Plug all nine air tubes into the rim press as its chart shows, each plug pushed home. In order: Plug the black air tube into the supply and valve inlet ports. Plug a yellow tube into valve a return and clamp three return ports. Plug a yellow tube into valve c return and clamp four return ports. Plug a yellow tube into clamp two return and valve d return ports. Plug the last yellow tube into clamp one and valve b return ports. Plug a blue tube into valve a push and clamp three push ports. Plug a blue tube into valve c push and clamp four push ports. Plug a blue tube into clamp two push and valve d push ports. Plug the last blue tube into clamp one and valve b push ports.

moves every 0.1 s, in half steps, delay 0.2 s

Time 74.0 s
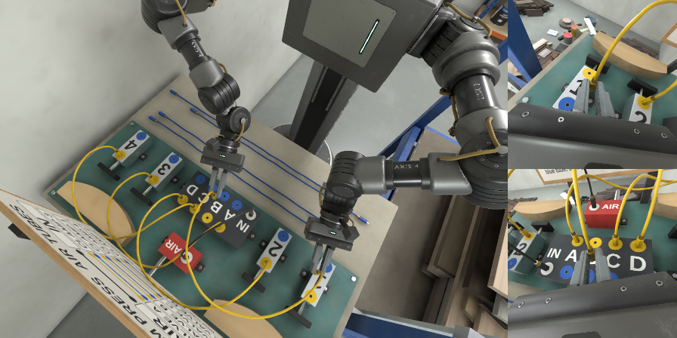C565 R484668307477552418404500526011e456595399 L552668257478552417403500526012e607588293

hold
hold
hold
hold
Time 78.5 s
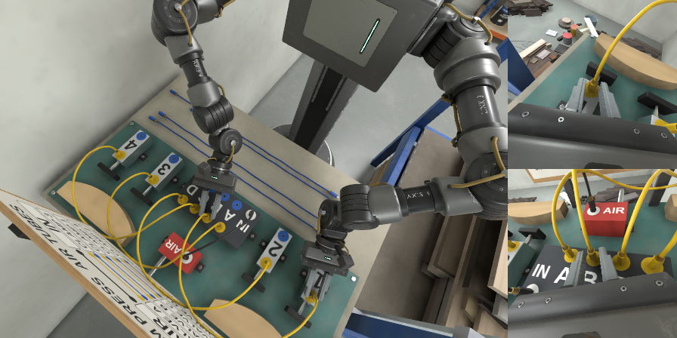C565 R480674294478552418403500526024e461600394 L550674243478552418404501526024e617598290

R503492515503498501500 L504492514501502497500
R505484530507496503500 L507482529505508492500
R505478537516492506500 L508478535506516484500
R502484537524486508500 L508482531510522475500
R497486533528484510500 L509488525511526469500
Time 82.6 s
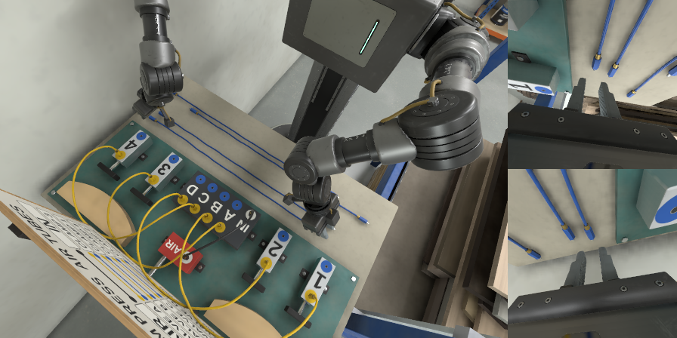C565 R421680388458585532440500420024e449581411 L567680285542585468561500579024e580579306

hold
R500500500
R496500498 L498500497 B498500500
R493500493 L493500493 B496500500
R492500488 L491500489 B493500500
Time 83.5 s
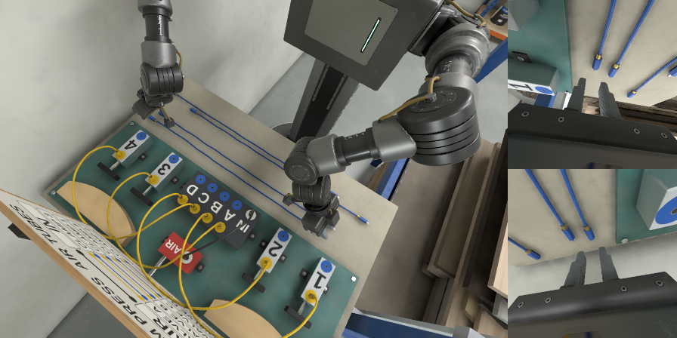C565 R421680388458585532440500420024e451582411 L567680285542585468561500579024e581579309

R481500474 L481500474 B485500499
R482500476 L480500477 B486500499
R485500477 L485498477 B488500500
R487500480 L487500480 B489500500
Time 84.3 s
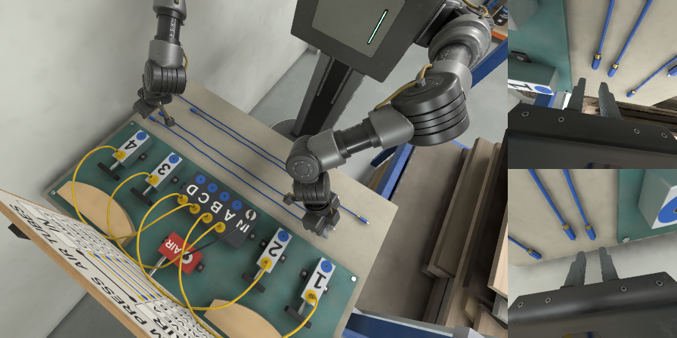C565 R422680389458585532440500420024e461585414 L567680285542585468561500579024e583583320

hold
R499500498
hold
hold
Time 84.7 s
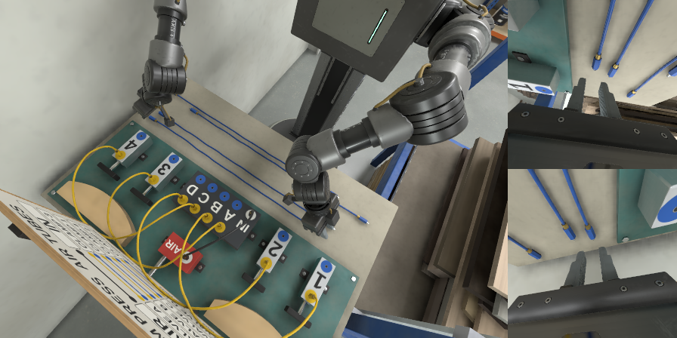C565 R422680389458585532440500420024e462586414 L567680285542585468561500579024e583583320

hold
hold
R504516495500490500497 L492516505500496500497
R505532490500484500500 L487532509500492500500
R505538492500484500500 L488536510500492500500
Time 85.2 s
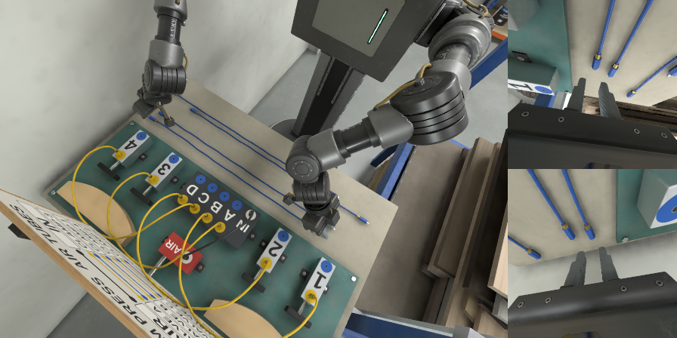C565 R422680389458585532440500420024e462586414 L567680285542585468561500579024e583583320

R499530496 L493528504
R500526500e497522499 L500526500
R502526499e493534504 L502528499500500500500
R503526501 L500526500
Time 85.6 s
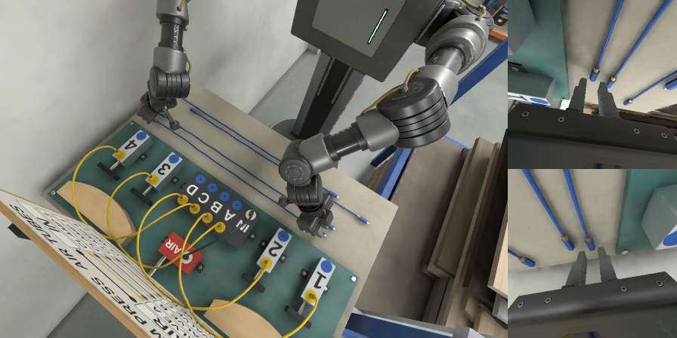C565 R422686387455585528447500415021e462589414 L565686286543585469558500582021e580589322

R500520500 L498520501
hold
hold
R500504500
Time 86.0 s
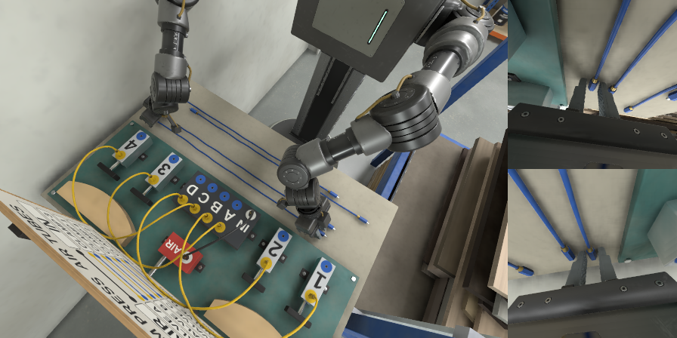C565 R422691387455585528447500415021e461594414 L565691286543585470557500582021e579593322

R500504500500500500480 L500504500500500500479
hold
hold
hold
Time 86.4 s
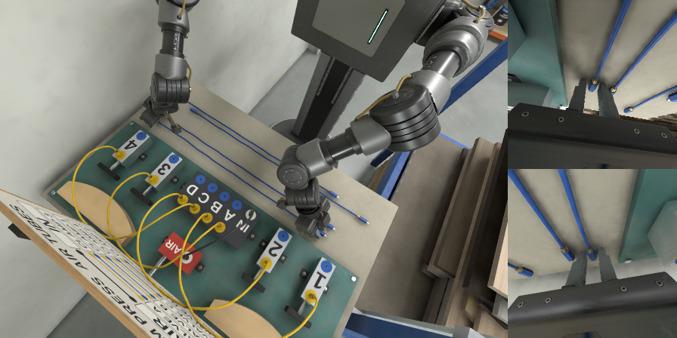C565 R422691387455585528447500415018e461594414 L565691286543585469557500582019e579593322

hold
hold
R501478497498504497500 L499478498502498503500
R504450495495508496500 L499450498504496507500
R512412492488516493500 L500412500509488513500
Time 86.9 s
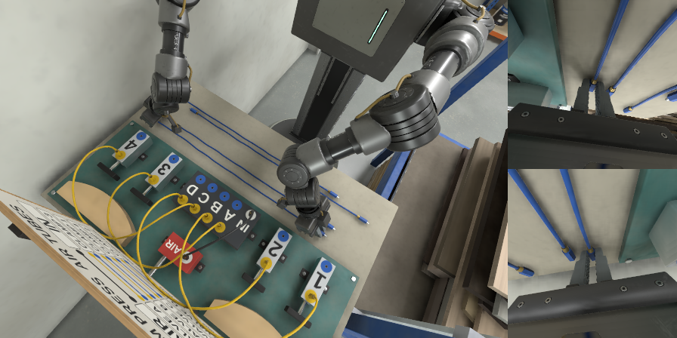C565 R422691387455585528447500415012e461594414 L565691287544585469557500582012e579593322

R523392495482524490500 L501394509510482520500
R532380494478528488500 L499382517513478523500
R541384493478530488500e497406540 L492384524513478523500
R546388489479530490500e511400531 L482386531511478524500e553408501
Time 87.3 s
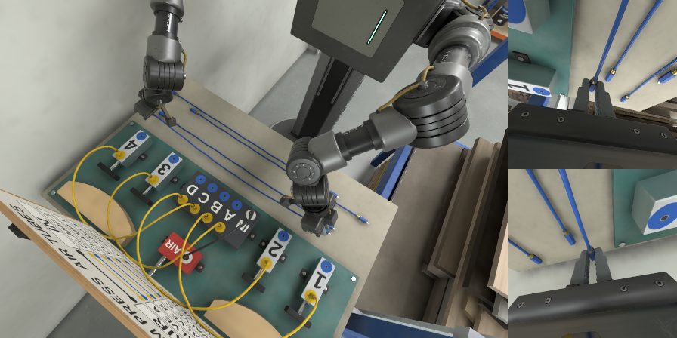C565 R424677386461588526440496420012e459584418 L565677287539589476552501585012e586581319

R547388488479532490500e518402531 L475388538510478522500e545406514
R551388491479532490500e518408536 L471388547510478522500e543416518
R552390492478532493500e521414539 L468390550508476523500e539422520
R551390491477532494500e520420542 L463390550506476524500e538424525
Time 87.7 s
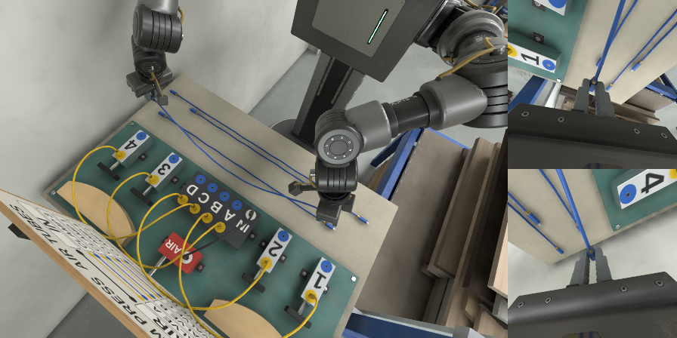C565 R432655384471594519424490435012e460565426 L562655292527596487539502592012e597563318

R550392489476532496500e526422543 L462394548506476524500e538430525
R548396486476532496500e526432543 L458398546505476526500
R544404479475532498500e522444538 L455404541502474525500
R537416469473534499500e524452530 L449416531500474526500e523478506
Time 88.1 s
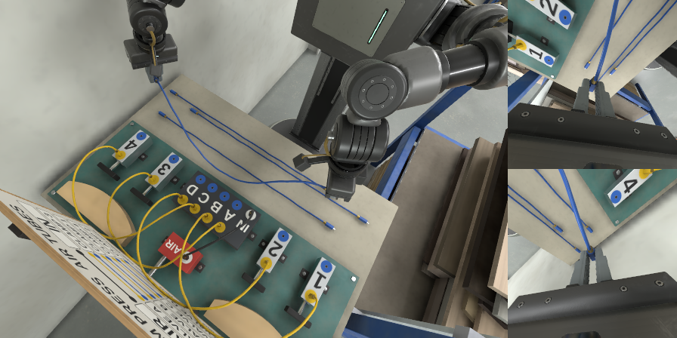C565 R442634382478597509412485455012e464549434 L555634302512599495524502597012e605548323

R529432460471532500500e522460519 L441432519499474527500e513488501
R521452448471532500500e515476509 L433454508499476527500
R516468440469530501500 L430468498497476528500
R510482439471530502500 L429482494495478529500
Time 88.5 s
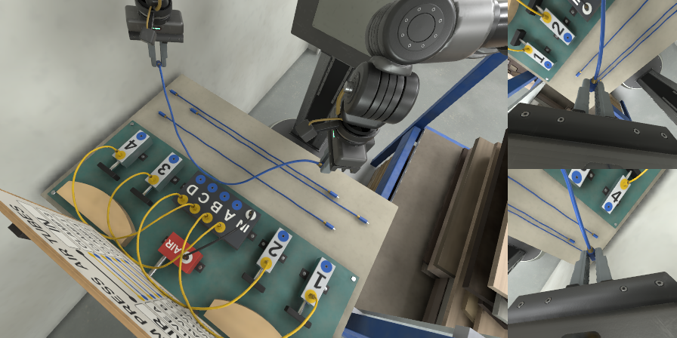C565 R449618377479598497405479478012e469539440 L546617309496600496506504600011e609543325

R507490438469528504500 L428488492495478529500
R510494439467528505500 L430494491492478529500
R510494439467528505500 L430494491492478529500
R510496441467528505500e491520487 L432498491491478530500
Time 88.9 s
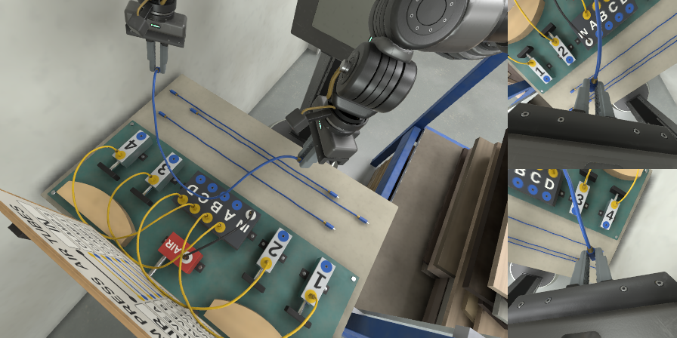C565 R452613365476595482403476502012e469539439 L532613308478597492490506599010e609544324

R508502442466528506500 L434502493491480530500
R507510445467526507500 L438510493489480531500
R508516450466526506500 L442516495489482531500
R509528458466524506500 L452528496489482531500
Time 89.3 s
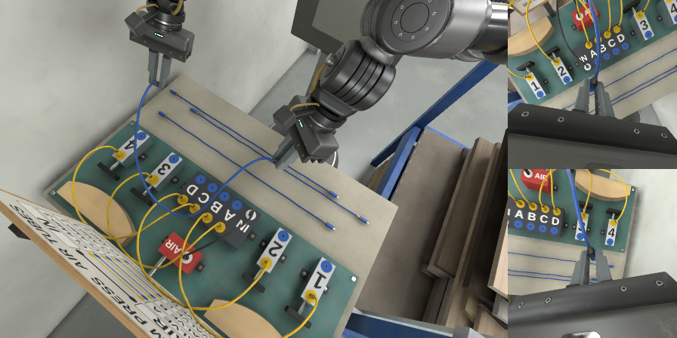C565 R453612354468589467406476526012e468543437 L519612306462591482474508596010e607548322

R510540467464524507500 L461540499489482531500
R510554479464524507500 L472554504490482533500
R508566487463524505500 L481566508490484533500
R509578496464522504500 L494578509489484531500e500560471
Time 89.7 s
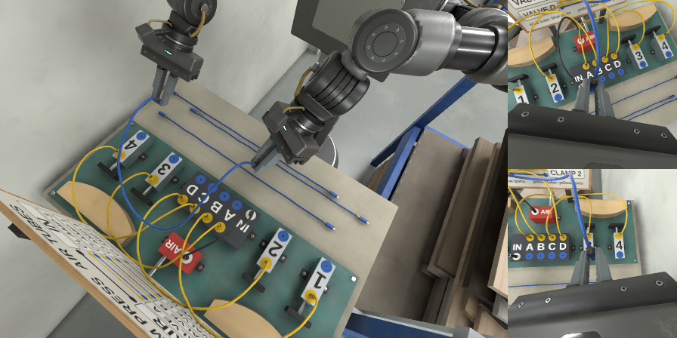C565 R455617345457578454414480546012e466547433 L509617306448580471461508592010e606554318

R510586505466522506500 L502586511487484532500e497564473
R510594512466522506500 L507592515489484531500
R511600514467520505500e507570438 L511600517491486530500
R513610516476514504500e510578439 L511610517493490522500
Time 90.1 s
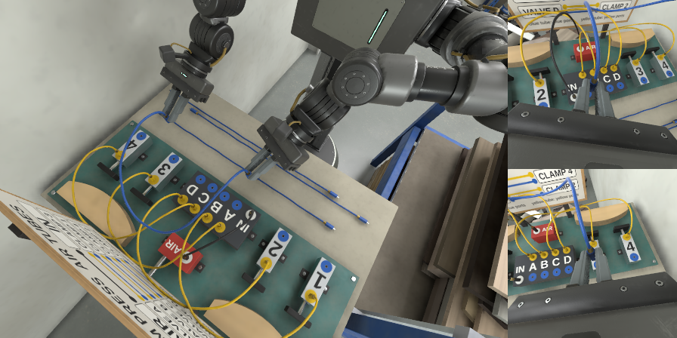C565 R457632344447564445423490563012e464557427 L507632307436565459449504586010e605566313

R513614516487508502500e508582447 L511614517496496512500
R511606517e504580459 L511604517
R508590516e502570470 L511590514498500501500
R507568515 L508568512
